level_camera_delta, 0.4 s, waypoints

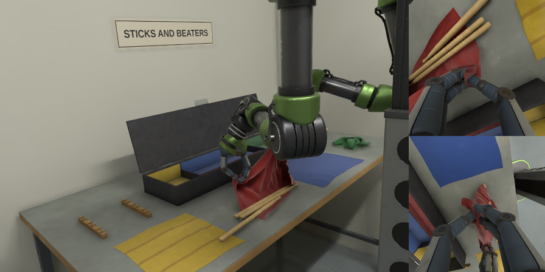R 267 307 1147, 0 100 0, 51 0 -86, 0, tips 0 -7 145, 12 3 147, -12 2 146. L 70 400 1017, 0 100 0, -100 0 -6, 0, tips 0 -7 139, 12 -15 144, -12 -15 145. Base. Camera 1295, -2 24 97, 100 8 0

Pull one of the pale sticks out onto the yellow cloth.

R484532544500497500500t500529482i500476486m500477487 L493522529501477501500t500486490i500515494m500519491 B500500500
